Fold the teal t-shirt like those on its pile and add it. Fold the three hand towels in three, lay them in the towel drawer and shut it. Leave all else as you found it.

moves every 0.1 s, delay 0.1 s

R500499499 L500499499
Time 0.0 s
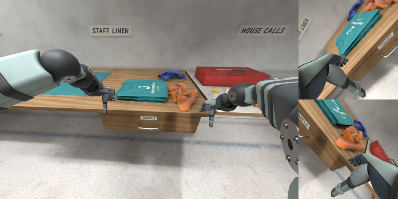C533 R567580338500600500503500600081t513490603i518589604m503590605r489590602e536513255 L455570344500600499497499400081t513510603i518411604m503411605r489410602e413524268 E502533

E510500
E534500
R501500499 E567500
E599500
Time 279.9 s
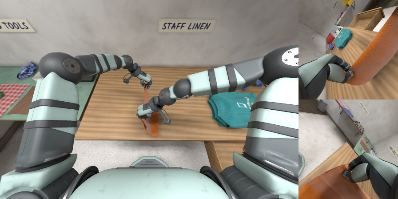C555 R494623306500600500400500502001t512536602i513550605m503550605r490544602e576536296 L495624359500600500400500501001t513463602i515449605m503451605r489456602e442544304 E500555

R486513499 L486513498
R486513498 L486513499
R486513498 L486513499
R486513499 L486512499
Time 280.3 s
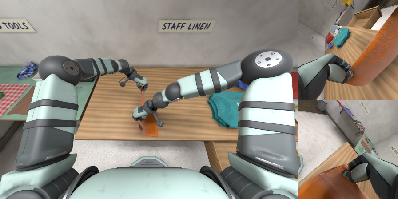C555 R488629306500600500400500502001t512536602i513550605m503550605r490544602e570540300 L489630359500600500400500501001t513463602i515449605m503451605r489456602e439547304 E500555

R486513499 L486512498
R487513498 L486513498
R487513498 L486513498
R487513498 L487513498
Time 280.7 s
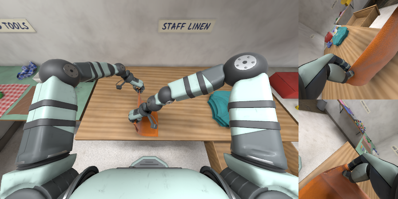C555 R482635306500600500400500502001t512536602i513550605m503550605r490544602e563544303 L483636359500600500400500501001t513463602i515449605m503451605r489456602e437550305 E500555

R487513499 L487513498
R487513499 L486512499
R488512499 L487512499
R492511499 L493511499
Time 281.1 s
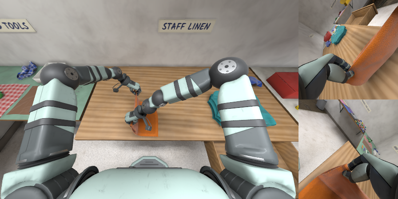C555 R476641305500600500400500502001t512536602i513550605m503550605r490544602e556549306 L477642359500600500400500501001t513463602i515449605m503451605r489456602e434554305 E500555

R498509498 L498509498
R501508499 L501508498
R502507499 L502506499
R501504498 L501504499
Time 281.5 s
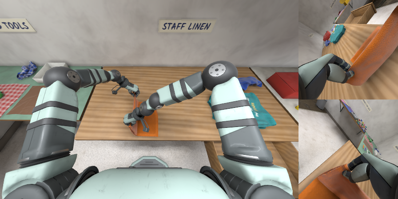C555 R474645305500600500400500502001t512536602i513550605m503550605r490544602e553552307 L475646359500600500400500501001t513463602i515449605m503451605r489456602e433557306 E500555

hold
hold
hold
hold
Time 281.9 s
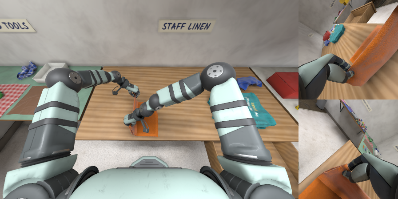C555 R474647305500600500400500502001t512536602i513550605m503550605r490544602e553553307 L475648359500600500400500501001t513463602i515449605m503451605r489456602e434558306 E500555

hold
R502499500 L502498499
R503499500 L503498499
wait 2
L501499499
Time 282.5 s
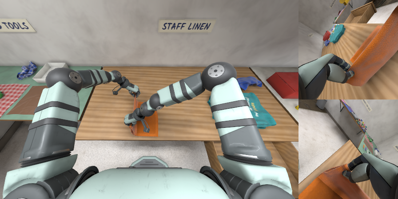C555 R475647305500600500400500502001t512536602i513550605m503550605r490544602e554553307 L475647359500600500400500501001t513463602i515449605m503451605r489456602e434558306 E500555

hold
R503501499 L503500499
R508503499 L509503498
R514505499 L514505498
R516506499e513506501 L517506498
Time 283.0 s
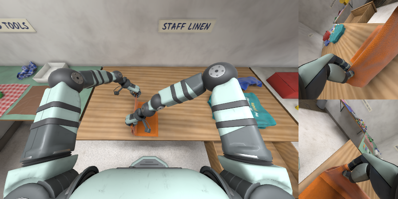C555 R477648305500600500400500502001t512536602i513550605m503550605r490544602e555554307 L478648359500600500400500501001t513463602i515449605m503451605r489456602e435559307 E500555

R516506498e514507501 L517506498
R515506498e512505500 L516506498
R515507498e512505500 L515506498
R514508498e511505500 L515507498
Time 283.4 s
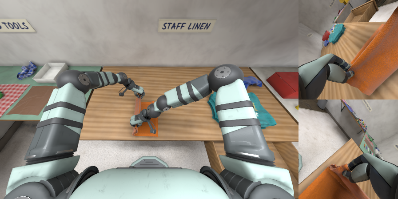C555 R484651305500600500400500502001t512536602i513550605m503550605r490544602e561556307 L485651359500600500400500501001t513463602i515449605m503451605r489456602e440562308 E500555

R514509498e510506500 L515508498
R514509499e510507500 L515509498
R514509499e511508500 L515509498
R514510498 L514510498
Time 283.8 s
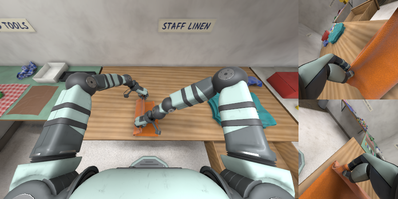C555 R490655305500600500400500502001t512536602i513550605m503550605r490544602e566558307 L491655358500600500400500501001t513463602i515449605m503451605r489456602e444566309 E500555

R513510497 L514509498
R513509498 L514509498
R514509498 L515509498
R514509499 L515510497
